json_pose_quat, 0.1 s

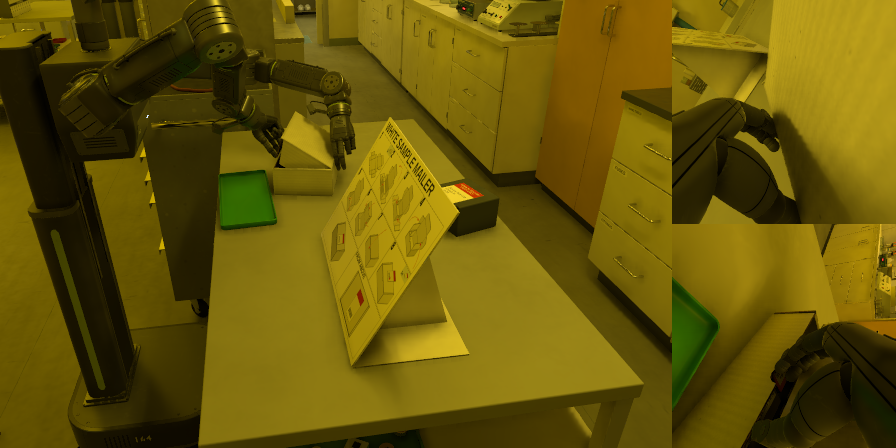R 447 8 86, 49 -24 -84, 29 95 -11, 45, tips 12 11 105, 19 68 105, 6 68 105, -8 33 55, -18 33 50. L 614 -20 53, 13 -9 -99, 18 98 -7, 60, tips 12 -4 105, 19 -76 106, 5 -76 105, -8 -34 53, -18 -33 48. Base. Camera 404 -1365 621, 12 86 -49, 99 -15 -2
{"right": {"position": [0.447, 0.008, 0.086], "rotation": [0.271, 0.125, 0.950, -0.092], "gripper": 0.045, "thumb": [0.012, 0.011, 0.105], "index": [0.019, 0.068, 0.105], "middle": [0.006, 0.068, 0.105], "ring": [-0.008, 0.033, 0.055], "little": [-0.018, 0.033, 0.050]}, "left": {"position": [0.614, -0.020, 0.053], "rotation": [0.067, 0.086, 0.993, -0.042], "gripper": 0.060, "thumb": [0.012, -0.004, 0.105], "index": [0.019, -0.076, 0.106], "middle": [0.005, -0.076, 0.105], "ring": [-0.008, -0.034, 0.053], "little": [-0.018, -0.033, 0.048]}, "base": [0.000, 0.000, 0.000]}

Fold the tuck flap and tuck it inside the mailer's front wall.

{"right": {"position": [0.450, 0.005, 0.085], "rotation": [0.281, 0.074, 0.955, -0.052], "middle": [0.005, 0.068, 0.105], "ring": [-0.008, 0.034, 0.055]}, "left": {"position": [0.614, -0.021, 0.053], "rotation": [0.068, 0.085, 0.993, -0.042], "gripper": 0.061, "thumb": [0.013, -0.004, 0.105], "index": [0.020, -0.077, 0.106], "ring": [-0.008, -0.034, 0.054]}}
